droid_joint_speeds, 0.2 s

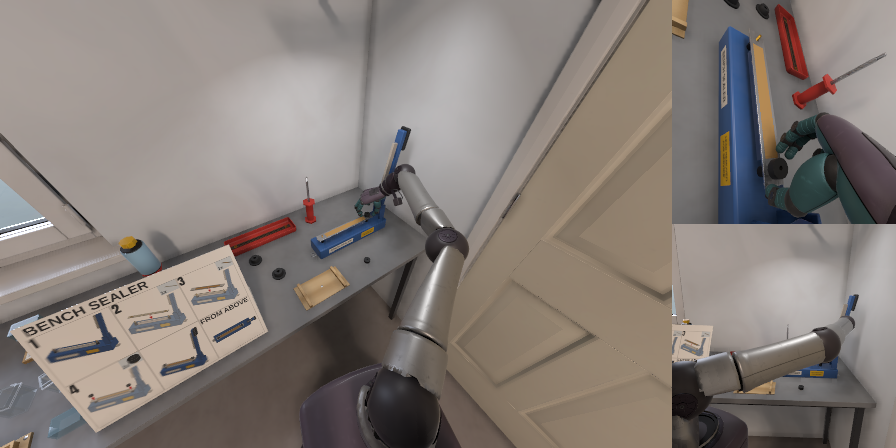R joints 46 81 79 34 -40 78 -90, 705 -225 836, 17 -6 -98, 34 94 0, 39, tips 15 20 124, 23 74 125, 7 74 126, -10 40 66, -21 39 59. Torso joints 568. Base. Camera 23 127 1460, 71 -22 -67, -29 -96 0

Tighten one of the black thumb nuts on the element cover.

[-0.02, 0.00, -0.01, -0.03, 0.00, 0.01, -0.01, 0.59, 0.000, 0.000, 0.000, 0.000, 0.000, 0.000, 0.000, 0.000, 0.000, 0.000, 0.000, 0.000, 0.000, 0.000, 0.000, 0.000, 0.000, 0.000, 0.00]
